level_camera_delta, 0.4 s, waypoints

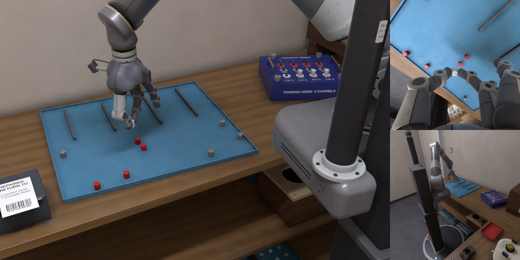R -167 627 1019, 1 100 4, 35 -4 93, 10, tips 0 -18 175, 30 95 176, 0 15 178, -30 97 176. Base. Camera 1549, 0 55 84, 100 0 0

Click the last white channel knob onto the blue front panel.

R616499589500500499490t500510497i500500500m500484493r500500500 B500500500
